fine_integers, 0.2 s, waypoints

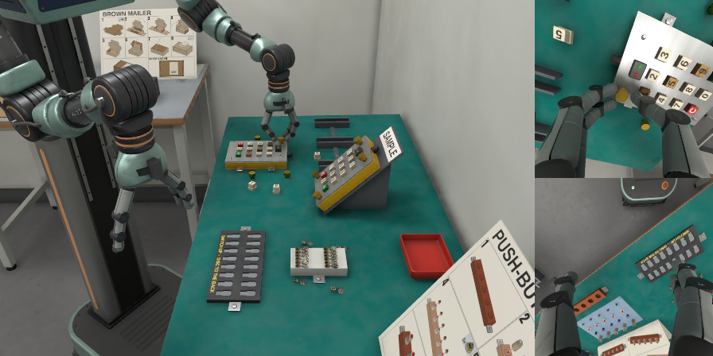R 475 -204 202, 0 0 -100, 0 100 0, 126, tips 0 -75 146, 12 74 147, -12 74 147. L 305 402 55, 0 0 -100, -62 -79 0, 18, tips 0 18 145, 12 -17 146, -12 -17 146. Base. Camera 1030 -571 679, -53 66 -54, 80 61 -4
47547,-20358,20176,-2,-31395,13,12610,0,-7490,14558,1151,7364,14674,-1152,7364,14674,30508,40217,5530,29671,-10293,-10,1789,0,1800,14521,1151,-1712,14617,-1152,-1687,14617,0,0,0

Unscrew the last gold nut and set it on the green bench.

47540,-20361,20182,-1,-31405,2,12610,0,-7487,14560,1152,7360,14675,-1151,7360,14675,30505,40244,5521,26365,-17045,-20,1806,0,1818,14521,1151,-1739,14615,-1152,-1775,14660,-19,5,-2
